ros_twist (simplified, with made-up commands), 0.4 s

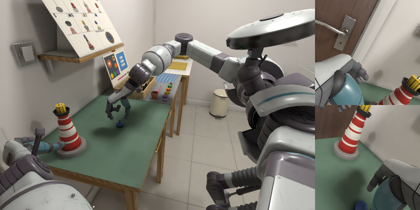R 715 -55 868, -1 1 -100, 95 31 0, 33, tips 22 21 153, 22 95 154, 9 54 93. L 830 281 946, 16 -85 -50, -98 -18 -2, 92, tips 21 -2 153, 30 -114 155, 6 -114 154. Base. Camera 358 620 1359, 19 -85 -49, -97 -23 3

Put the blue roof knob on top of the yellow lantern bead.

right_twist: {linear: {x: 0.002, y: -0.029, z: -0.035}, angular: {x: -0.04, y: 0.00, z: 0.05}}
right_gripper: {position: 0.033}
right_thumb: {thumb_x: 0.000, thumb_y: 0.000, thumb_z: 0.000}
right_index: {index_x: 0.000, index_y: 0.000, index_z: 0.000}
right_middle: {middle_x: 0.000, middle_y: 0.000, middle_z: 0.000}
left_twist: {linear: {x: 0.000, y: 0.000, z: 0.000}, angular: {x: 0.00, y: 0.00, z: 0.00}}
left_gripper: {position: 0.091}
left_thumb: {thumb_x: 0.000, thumb_y: 0.000, thumb_z: 0.000}
left_index: {index_x: 0.000, index_y: 0.000, index_z: 0.000}
left_middle: {middle_x: 0.000, middle_y: 0.000, middle_z: 0.000}
cmd_vel: {linear: {x: 0.000, y: 0.000}, angular: {z: 0.000}}
